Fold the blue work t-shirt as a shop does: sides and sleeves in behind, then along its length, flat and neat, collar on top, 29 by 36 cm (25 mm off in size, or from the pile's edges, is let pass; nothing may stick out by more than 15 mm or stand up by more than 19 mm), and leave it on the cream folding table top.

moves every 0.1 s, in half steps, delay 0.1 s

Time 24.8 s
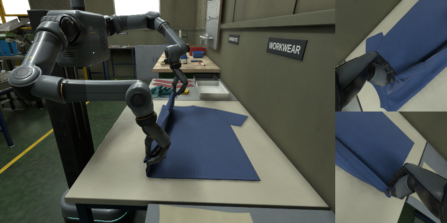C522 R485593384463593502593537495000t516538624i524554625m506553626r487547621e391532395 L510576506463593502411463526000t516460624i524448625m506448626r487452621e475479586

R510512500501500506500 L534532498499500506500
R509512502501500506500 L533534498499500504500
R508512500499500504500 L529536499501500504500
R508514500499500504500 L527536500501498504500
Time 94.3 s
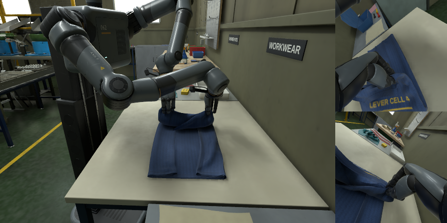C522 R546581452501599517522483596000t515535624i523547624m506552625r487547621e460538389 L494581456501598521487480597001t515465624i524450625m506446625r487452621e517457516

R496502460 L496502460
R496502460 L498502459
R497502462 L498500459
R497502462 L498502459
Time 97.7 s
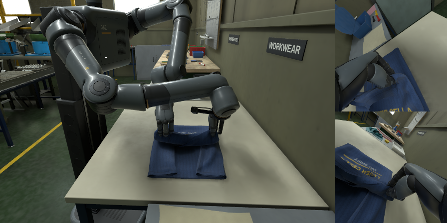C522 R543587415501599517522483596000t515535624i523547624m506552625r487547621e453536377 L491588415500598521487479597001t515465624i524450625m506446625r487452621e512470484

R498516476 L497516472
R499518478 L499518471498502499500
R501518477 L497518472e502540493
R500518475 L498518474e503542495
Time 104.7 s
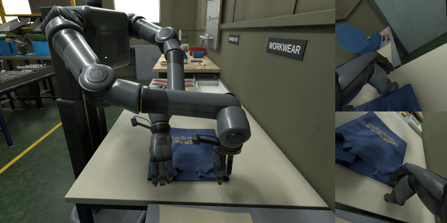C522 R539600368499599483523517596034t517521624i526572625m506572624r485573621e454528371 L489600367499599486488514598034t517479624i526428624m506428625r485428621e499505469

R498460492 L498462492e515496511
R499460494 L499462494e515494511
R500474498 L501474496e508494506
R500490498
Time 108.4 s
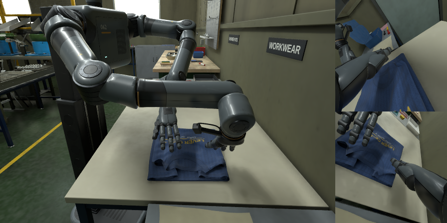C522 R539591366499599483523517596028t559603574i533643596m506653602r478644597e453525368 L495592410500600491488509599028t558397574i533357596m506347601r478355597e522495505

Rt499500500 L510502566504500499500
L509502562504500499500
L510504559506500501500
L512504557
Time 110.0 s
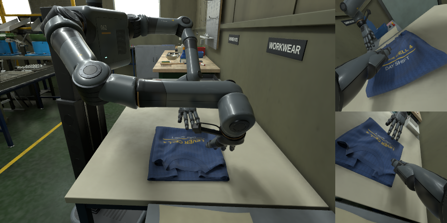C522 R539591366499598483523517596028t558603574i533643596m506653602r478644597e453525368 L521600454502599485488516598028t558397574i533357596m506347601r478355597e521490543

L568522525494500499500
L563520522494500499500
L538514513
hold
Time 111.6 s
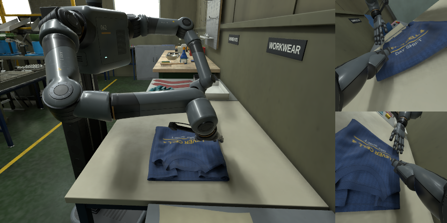C522 R531597388506600495545502589028t558603574i533643596m506653602r478644597e434536365 L538606460502598479488521597028t558397574i533357596m506347601r478355597e522491540

R478520546512518491500
R481518542510518491500
R484518535511518493500
R487518530512518491500
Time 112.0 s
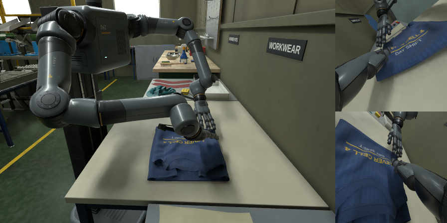C522 R526601398512599502556491582028t558603574i533643596m506653602r478644597e423541366 L538606460502598479488521597028t558397574i533357596m506347601r478355597e522492540

R490518525512518491500
R492520518511518493500 L500500500
R493520514507512494500 L500506502
R495520512501506498500 L503514503
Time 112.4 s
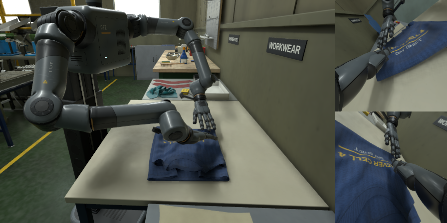C522 R525606403518598508566481572028t558603574i533643596m506653602r478644597e416546370 L538606460502598479488521597028t558397574i533357596m506347601r478355597e522492540

R497518511 L503516503500502500500
R498518511500502500500 L503516503
R498520509 L503516503500502500500
R498520507501504498500 L503514503
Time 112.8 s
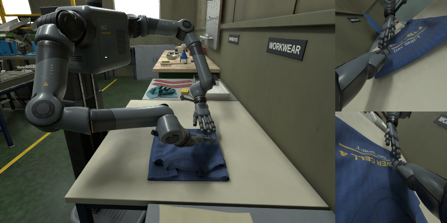C522 R524610406519598508568481571028t558603574i533643596m506653602r478644597e414548372 L538610461502598479489521597028t558397574i533357596m506347601r478355597e522494539

R497518505 L501514504500502498500
R497518505500502500500 L501516504
R499518504500502500500 L503516503500502500500
R499518502 L503514503
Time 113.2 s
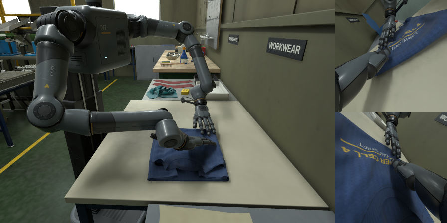C522 R524614407520598508569480569028t558603574i533643596m506653602r478644597e414550374 L539613461502598479491521597028t558397574i533357596m506347601r478355597e521497539

R500512500500502498500 L502508501
hold
L500500500
hold
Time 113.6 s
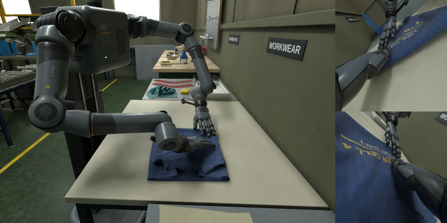C522 R524616407521597508570479568028t558603574i533643596m506653601r478644597e413551375 L539614462502598479491521597028t558397574i533357596m506347601r478355597e521498538

hold
R500502500 L500504502
R500504500 L501508504498500500500
R500506500 L499508504
R500506500i500499501 L499508504
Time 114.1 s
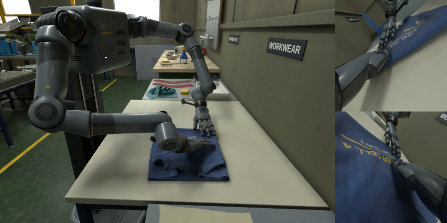C522 R524616407521597508570479569028t558603574i533643596m506653601r478644597e413551375 L539615462502598478491522597028t558397574i533357596m506347601r478355597e521499538

L501506504500500500500r500501501
Lm500501501
L500500502500500500500
Lm500502502
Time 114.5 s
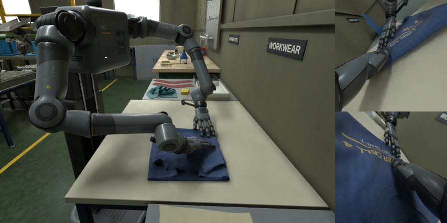C522 R524617407521597508570479569028t558603574i533643596m506653601r478644597e413551375 L539616463502597478491523597029t558397574i533357596m506346600r478355596e521501539

Rm500499501 L500502500r500501501
hold
R500504500 Lm500501502r500502501
R500508500
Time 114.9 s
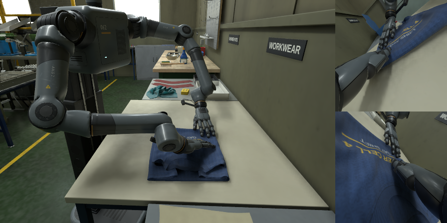C522 R524617407521597508570479568028t558603574i533643596m506653601r478644597e413551375 L539616462502597477492523597028t558397574i533357596m506347601r478355597e521501539

Rm500499502
Rm500498502 Lm500502502r500501502
Ri500498502
Rm500498502
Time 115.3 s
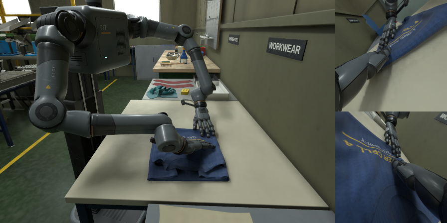C522 R524617407522597509570478568029t558603574i533643596m506654601r478645597e414551375 L539616463502597477491523597028t558397574i533357596m506347602r478356597e521501539

R500504500499500502500
Rm500498503 L500502502
L502502508
Rm500497503 L501502512r500500501
Ri500498503 L502502516m500501501
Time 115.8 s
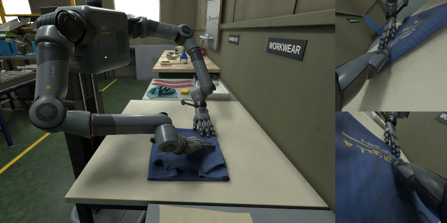C522 R524617407522597509570478568028t558603574i533643596m506654601r478645597e414551375 L539616463502597477491523597028t558397574i533357596m506347602r478356598e521501539

L502504518
L502504518r500501501
R500504498 L502502518500500500500r500501500
L505502519500502500500m500502502
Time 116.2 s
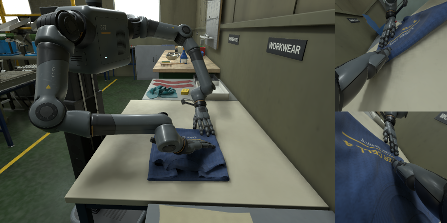C522 R524617407522597509570478568028t558603574i533643596m506653601r478645597e414551375 L540617467502597477491523597029t558397574i533357596m506347601r478356598e520501541

L505502521498502500500r500501500
Rm500497503 L505502521r500501499
L505504521r500497494
Ri500497502 L505504521500502500500
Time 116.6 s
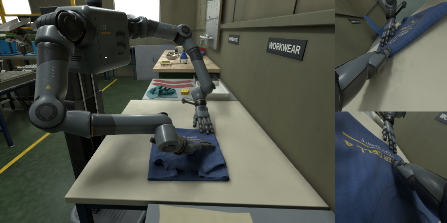C522 R524617407522597509570478568028t558603574i533643596m506653601r478645597e414551375 L540617471502597476493524597028t558397574i533357596m506348602r479359601e520500544

Rm500498503 L505504521r500498494
L503504520r500498497
L502502518498502500500r500501503
L504502516i500501501r500501503
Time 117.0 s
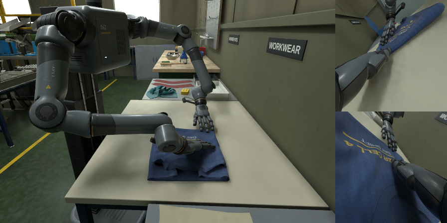C522 R524617407522597509570478568028t558603574i533642596m506653601r478645597e414551375 L541617476502597475494525597029t558397574i533357596m506347601r478355594e519501546

L503504514r500502503
Ri500498503 L503506512500500500500r500500501
L502506510498500500500
L502508510i500501502m500502503
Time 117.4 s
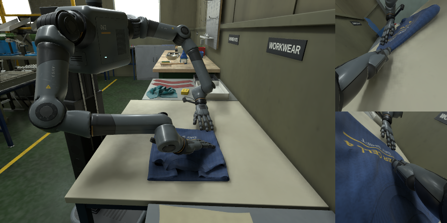C522 R524617407522597509570478568028t558603574i533642596m506653602r478645597e414551375 L542618479502596474495527596029t558397574i533357596m506347601r478356597e518501547

L499508506i500500501
L500504502500500500500r500500499
hold
Lm500503503r500500499
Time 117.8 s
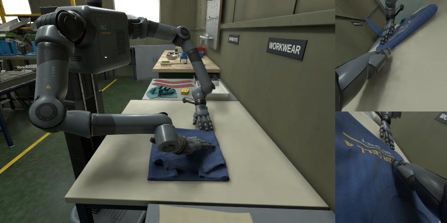C522 R524617407522597509570478568028t558603574i533642597m506653602r478645597e414551375 L542619480502596472495528596029t558397574i533357597m506346601r478356597e518503548

Li500500499m500503503
Rm500498502 Lm500503503
L500506500i500500499
Ri500498502 L500508500i500501500
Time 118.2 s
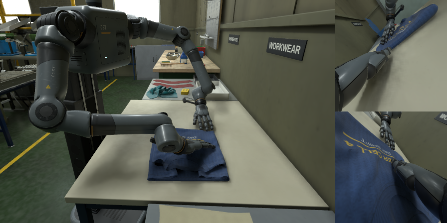C522 R524617407522597509570478568028t558603574i533642597m506653602r478645597e414551375 L542619480502596472495528596027t558397574i533359599m506347601r478356597e518503548

R500500500 L500506498i500501500
R500494498 Li500497496m500504504
R501496485i500499502 L500504500i501496494
R502498475 Li501495493m500504505
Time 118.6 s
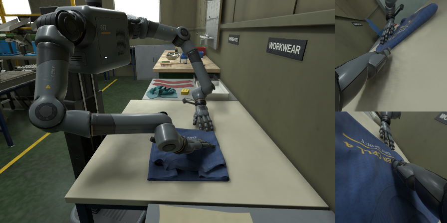C522 R523617407521597509570479568027t558603574i533642597m506652602r478645597e413551375 L542619480502596472495528596026t558397574i533361602m506346600r478356597e518503548

R501500471m500499501 Li500496495
R501500471 Li500501500
R502500473 Li500501500
R502502473 Li500501500m500505506
